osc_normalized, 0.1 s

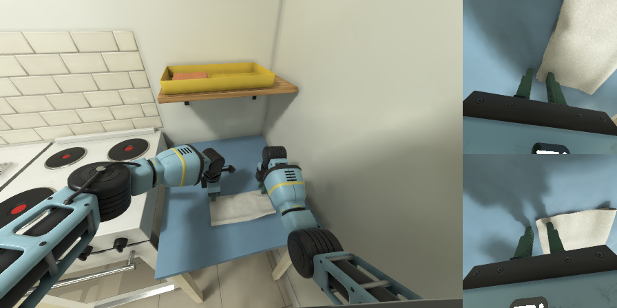R 589 -168 820, 3 8 -100, -98 -19 -5, 26. L 561 59 820, -2 7 -100, -98 -18 1, 26. Base. Head -3 40. Camera 154 -4 1401, 76 -4 -64, -5 -100 0

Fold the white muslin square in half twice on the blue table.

[0.006, 0.001, 0.037, 0.006, -0.011, 0.000, 0.53, 0.005, 0.000, 0.036, 0.000, 0.000, 0.000, 0.53, 0.000, 0.000, 0.000, 0.000, 0.000]
